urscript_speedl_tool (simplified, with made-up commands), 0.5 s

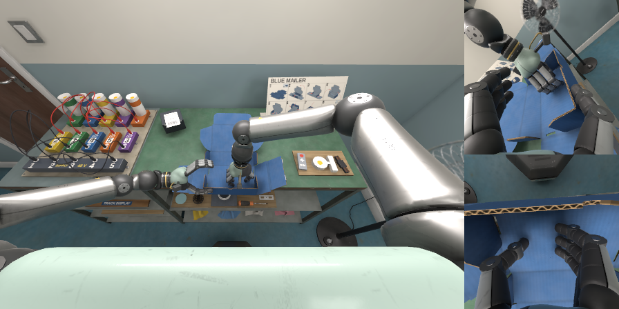R 35 663 326, 0 100 0, -100 0 1, 43, tips 0 -31 144, 23 30 146, 0 30 146, -23 30 146. L -93 569 290, 98 17 14, -5 79 -61, 101, tips 0 60 145, 23 -58 147, 0 -58 147, -23 -58 147. Base. Head 0 54. Camera 683, 0 81 58, 100 0 0

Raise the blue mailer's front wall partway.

right: speedl(in_tool([0.000, 0.000, 0.000, 0.00, 0.00, 0.00]), a=5)
right: rq_move(164)
right: set_thumb([0.000, 0.000, 0.000])
right: set_index([0.000, 0.000, 0.000])
right: set_middle([0.000, 0.000, 0.000])
right: set_ring([0.000, 0.000, 0.000])
left: speedl(in_tool([-0.013, 0.051, -0.133, -0.13, 0.00, -0.53]), a=5)
left: rq_move(64)
left: set_thumb([0.000, 0.003, 0.000])
left: set_index([0.000, 0.000, 0.000])
left: set_middle([0.000, 0.000, 0.000])
left: set_ring([0.000, 0.000, 0.000])
set_base([0.000, 0.000, 0.000])
set_head([0.00, 0.00])
